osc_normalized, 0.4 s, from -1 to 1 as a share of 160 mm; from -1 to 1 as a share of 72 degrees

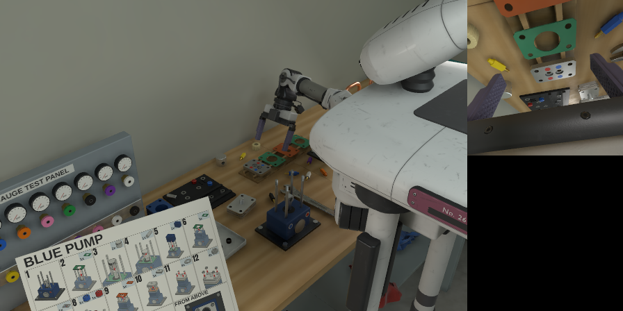R 793 -295 901, -5 46 -89, -100 -8 2, 110. Base. Camera -176 713 1751, 64 -55 -54, -67 -74 -3

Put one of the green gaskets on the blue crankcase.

[0.010, -0.004, -0.024, 0.004, -0.002, -0.007, -1.00, 0.000, 0.000, 0.000]
